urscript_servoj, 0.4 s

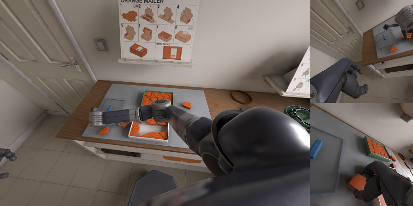R joints -8 60 -79 59 29 -107 127, 511 -8 47, 0 0 -100, 45 -89 0, 28, tips 15 16 124, 15 76 125, 6 43 70, -10 40 62, -21 39 56. L joints 104 85 -77 117 89 -66 3, 382 381 264, 0 0 -100, -99 17 0, 21, tips 15 -22 124, 15 -72 125, 6 -43 74, -10 -40 66, -21 -39 59. Torso joints 663. Base. Head -27 50. Camera 102 -33 670, 57 -30 -77, -46 -89 0
servoj([-0.1356, 1.0393, -1.3717, 1.0363, 0.5029, -1.8607, 2.2079]) # right
rq_move(180) # right
set_thumb([0.015, 0.016, 0.124]) # right
set_index([0.015, 0.076, 0.125]) # right
set_middle([0.006, 0.043, 0.070]) # right
set_ring([-0.010, 0.040, 0.062]) # right
set_little([-0.021, 0.039, 0.056]) # right
servoj([1.8141, 1.4852, -1.3520, 2.0390, 1.5570, -1.1580, 0.0479]) # left
rq_move(199) # left
set_thumb([0.015, -0.022, 0.124]) # left
set_index([0.015, -0.072, 0.125]) # left
set_middle([0.006, -0.043, 0.074]) # left
set_ring([-0.010, -0.040, 0.066]) # left
set_little([-0.021, -0.039, 0.059]) # left
set_torso([0.663])
set_base([0.000, 0.000, 0.0000])
set_head([-0.4763, 0.8718])

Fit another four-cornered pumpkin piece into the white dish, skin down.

servoj([-0.1167, 1.0945, -1.3259, 1.1211, 0.5185, -1.9672, 2.1796]) # right
rq_move(220) # right
set_thumb([0.015, 0.029, 0.122]) # right
set_index([0.016, 0.065, 0.124]) # right
set_middle([0.006, 0.043, 0.066]) # right
set_ring([-0.010, 0.040, 0.058]) # right
set_little([-0.021, 0.039, 0.053]) # right
rq_move(200) # left
set_ring([-0.010, -0.040, 0.065]) # left
set_little([-0.021, -0.039, 0.060]) # left
set_base([0.000, 0.000, 0.0001])
